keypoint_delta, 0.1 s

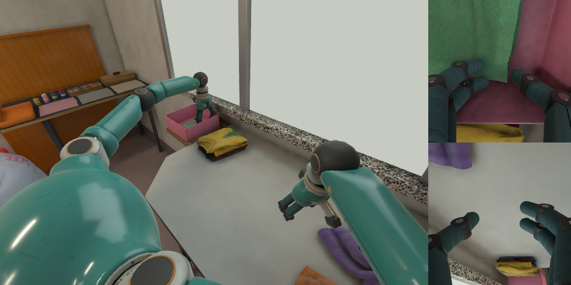R 189 470 367, 0 94 34, -96 10 -28, 50, tips 0 -34 145, 12 33 146, -12 33 146. L -83 551 1005, 3 100 1, 77 -3 64, 29, tips 0 22 145, 12 -26 147, -12 -21 147. Base. Camera 598, -4 56 83, 100 8 0

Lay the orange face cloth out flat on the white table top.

R500500500496500499504500501t500500500i500500500m500500500 L500485500497500497503500503t500501500i500503500m500500500 B500500500
